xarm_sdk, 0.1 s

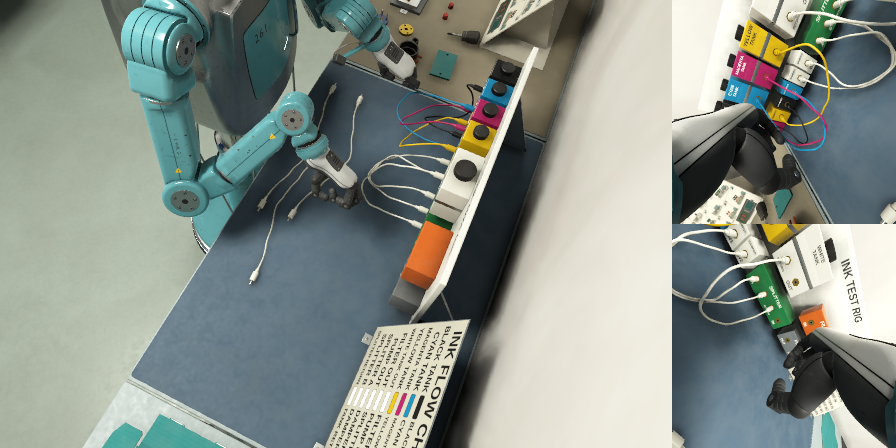R 375 -256 135, 2 -37 -93, 100 -1 2, 11, tips 18 29 107, 18 66 107, 6 43 74. L 402 120 138, 9 34 -93, -98 18 -3, 11, tips 18 -29 107, 17 -65 108, 7 -43 74. Base. Camera 513 -740 1088, -11 42 -90, 93 36 6
right.set_servo_cartesian([375.4, -256.3, 134.8, 178.5, 21.8, 88.7])
right.set_gripper_position(97)
right.move_thumb(17.6, 28.6, 106.7)
right.move_index(17.6, 65.7, 107.4)
right.move_middle(6.3, 43.3, 74.4)
left.set_servo_cartesian([402.1, 120.0, 137.8, -178.4, 20.7, -99.9])
left.set_gripper_position(93)
left.move_thumb(17.8, -28.8, 106.6)
left.move_index(17.4, -65.4, 107.8)
left.move_middle(6.5, -43.2, 74.0)
base.move(0.0, 0.0, 0.0)

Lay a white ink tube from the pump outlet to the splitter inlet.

right.set_servo_cartesian([367.0, -273.5, 134.0, 179.7, 21.9, 85.2])
right.set_gripper_position(99)
right.move_thumb(17.6, 28.5, 106.3)
right.move_index(17.6, 65.5, 107.4)
right.move_middle(6.3, 43.3, 74.5)
left.set_servo_cartesian([394.6, 116.0, 135.2, -180.0, 21.5, -95.6])
left.set_gripper_position(92)
left.move_thumb(17.8, -28.4, 106.9)
left.move_index(17.8, -66.0, 107.8)
left.move_middle(6.5, -43.3, 74.0)
base.move(-0.1, 0.0, 0.0)
